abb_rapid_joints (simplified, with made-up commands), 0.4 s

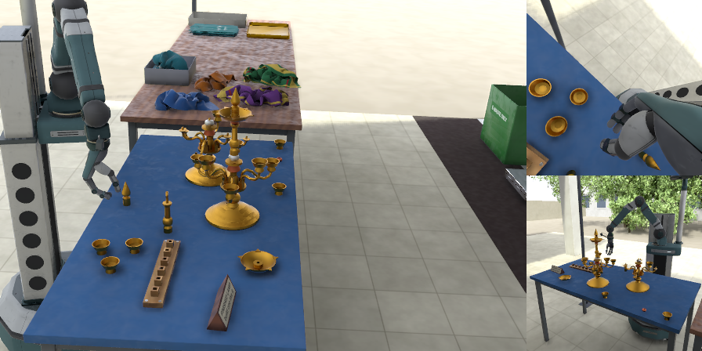R joints 76 29 109 43 118, 200 -466 149, 58 -14 -80, -78 21 -60, 21, tips 15 29 124, 21 65 125, 4 65 125. Torso joints 582. Base. Camera 260 -2044 931, 22 88 -42, 97 -22 4
MoveAbsJ [75.9,29.0,109.2,42.7,118.4], v10, fine, tool0;
g_MoveTo 21.5;
Set_thumb [15.2,28.6,124.1];
Set_index [21.3,65.0,125.0];
Set_middle [4.5,65.2,125.3];
Set_torso [581.7];
Set_base [0.0,0.0,0.0];

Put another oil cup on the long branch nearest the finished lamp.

MoveAbsJ [83.6,41.5,96.8,41.8,115.1], v300, fine, tool0;
g_MoveTo 21.4;
Set_thumb [15.3,28.6,124.1];
Set_index [21.2,64.9,125.3];
Set_middle [4.5,65.2,125.2];
Set_base [0.1,0.0,0.0];
